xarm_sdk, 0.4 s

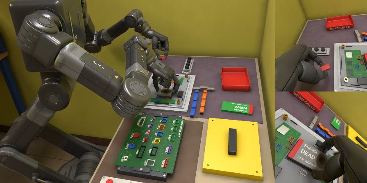R 397 -11 31, 0 0 -100, 96 -27 0, 53, tips 15 13 125, 23 81 125, 7 81 125, -10 40 59, -21 39 54. L 398 210 74, 7 -40 -91, -98 -18 0, 2, tips 15 -34 125, 16 -59 126, 7 -45 63, -10 -43 56, -22 -42 51. Base. Camera 362 -992 636, -7 85 -53, 99 2 -10
right.set_servo_cartesian([397.1, -10.8, 31.2, 180.0, 0.1, 74.4])
right.set_gripper_position(466)
right.move_thumb(15.0, 13.0, 124.6)
right.move_index(23.3, 80.6, 125.4)
right.move_middle(6.8, 80.7, 125.1)
right.move_ring(-9.6, 39.8, 59.5)
right.move_little(-21.1, 39.5, 54.0)
left.set_servo_cartesian([398.2, 210.3, 73.7, 179.8, -24.2, -79.7])
left.set_gripper_position(21)
left.move_thumb(15.3, -34.2, 124.8)
left.move_index(15.7, -58.6, 125.7)
left.move_middle(6.6, -44.6, 62.5)
left.move_ring(-10.2, -43.1, 55.6)
left.move_little(-22.0, -41.9, 51.0)
base.move(0.0, 0.0, 0.0)

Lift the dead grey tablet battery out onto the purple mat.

right.set_servo_cartesian([452.9, 19.0, 51.9, 180.0, 0.0, 74.5])
right.set_gripper_position(338)
right.move_thumb(16.0, 35.1, 121.4)
right.move_index(22.4, 69.2, 124.3)
right.move_middle(6.5, 69.3, 122.9)
right.move_ring(-10.5, 41.6, 56.8)
right.move_little(-21.4, 41.3, 50.7)
left.set_servo_cartesian([398.0, 210.3, 73.7, 179.8, -24.2, -79.7])
left.set_gripper_position(0)
left.move_thumb(15.9, -43.5, 122.3)
left.move_index(17.7, -48.8, 122.6)
left.move_middle(6.5, -44.7, 62.6)
left.move_ring(-10.3, -43.3, 55.4)
left.move_little(-21.4, -41.2, 51.2)
